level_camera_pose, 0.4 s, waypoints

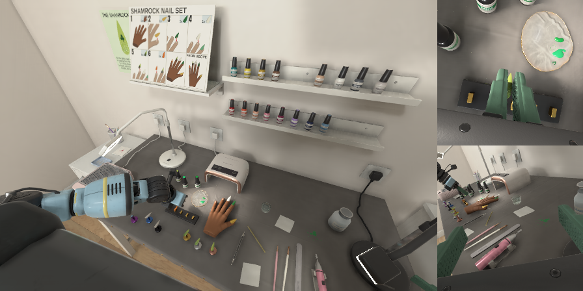R 464 530 86, -59 7 80, 81 9 59, 110. L -165 634 429, 19 89 42, 91 0 -41, 8. Base. Head 19 38. Camera 692, 0 61 79, 100 0 0
R616633272441507580581509559110 L459659357519589542591500459008 B500500500 E500500

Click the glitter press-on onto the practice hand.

L497660360518589542592500460006
